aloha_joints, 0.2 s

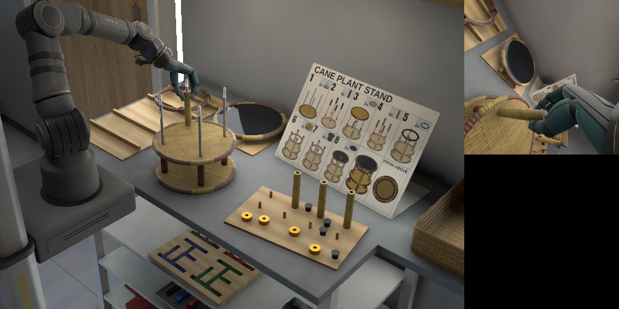R joints -76 34 -64 106 -19 43 42, 493 46 203, -15 -46 -88, 94 -33 1, 13, tips 13 23 104, 18 52 106, 3 46 105. Torso joints 583. Base. Camera -574 -1120 1005, 62 58 -53, 68 -73 1
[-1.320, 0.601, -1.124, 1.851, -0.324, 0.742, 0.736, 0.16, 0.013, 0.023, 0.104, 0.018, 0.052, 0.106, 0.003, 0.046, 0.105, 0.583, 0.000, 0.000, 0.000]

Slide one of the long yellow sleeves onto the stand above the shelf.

[-1.323, 0.594, -1.128, 1.846, -0.326, 0.751, 0.731, 0.13, 0.013, 0.024, 0.104, 0.018, 0.051, 0.106, 0.003, 0.045, 0.105, 0.583, 0.000, 0.000, 0.000]
